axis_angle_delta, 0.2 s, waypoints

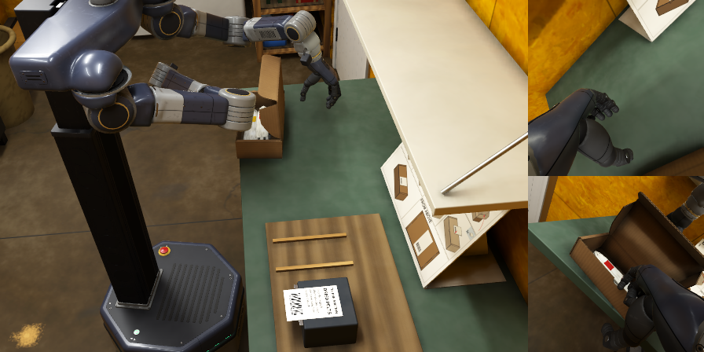R 224 186 910, 16 7 -98, 90 40 17, 41, tips 15 8 117, 15 85 118, 6 43 74, -10 41 66, -21 39 60. L 513 222 960, -29 -3 -96, -95 -8 29, 65, tips 15 -7 125, 21 -87 126, 4 -87 126, -12 -87 121, -28 -90 109. Base. Camera 574 -1123 1870, -13 73 -67, 99 13 -5

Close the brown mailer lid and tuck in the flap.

right position: 0.5 0.0 -3.3; rotation: 0.43 -0.79 0.44 0.8; thumb: 0.0 0.0 -0.1; index: 0.0 0.0 0.0; middle: 0.0 0.0 0.0; ring: 0.0 0.0 -0.1; little: 0.0 0.0 0.0
left position: 4.1 0.3 0.0; rotation: 0.43 -0.86 -0.26 0.6; gripper: 6.6; thumb: 0.0 0.0 0.0; index: 0.0 0.0 0.0; middle: 0.0 0.0 0.0; ring: 0.0 0.0 0.0; little: 0.0 0.0 0.0
base: 0.0 0.0 0.0
